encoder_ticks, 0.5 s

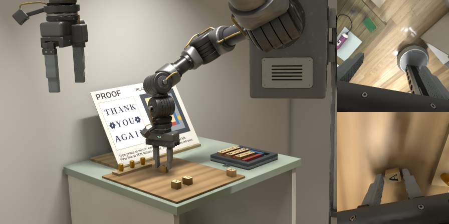R joints 69 38 -103 86 -62 -15 59, 496 -310 36, 1 0 -100, 97 -23 1, 38. L joints -27 135 24 104 -68 35 131, 461 469 456, 0 0 -100, 0 -100 0, 110. Torso joints 905. Camera -31 1496 621, 26 -94 -21, -97 -26 -4
2831,2484,880,3029,1337,1873,2724,38,1739,3580,2322,3230,1271,2442,3537,110,905

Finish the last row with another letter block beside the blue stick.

2841,2489,880,3043,1328,1875,2739,0,1739,3579,2322,3231,1271,2441,3537,110,905
